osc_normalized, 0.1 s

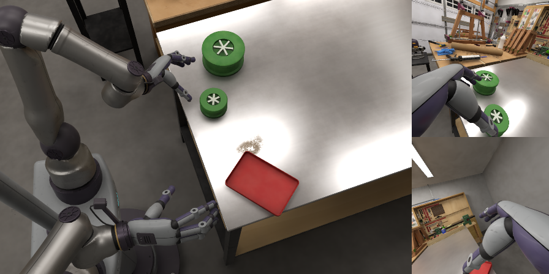R 377 -75 298, 71 61 -34, 70 -58 41, 106, tips 16 -12 136, 28 115 137, 5 116 138, -18 116 134. L 414 339 155, 71 -8 -70, -15 -99 -4, 106, tips 17 12 136, 28 -115 137, 5 -116 138, -18 -116 134. Camera 394 -355 1222, 4 42 -91, 99 -14 -2

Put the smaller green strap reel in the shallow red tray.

[0.000, 0.000, 0.000, 0.000, 0.000, 0.000, -1.00, 0.000, 0.000, 0.000, 0.000, 0.000, 0.000, 0.000, 0.000, 0.000, 0.000, 0.000, 0.000, 0.024, -0.034, -0.063, 0.001, 0.071, -0.010, -1.00, 0.000, 0.000, 0.000, 0.000, 0.000, 0.000, 0.000, 0.000, 0.000, 0.000, 0.000, 0.000]
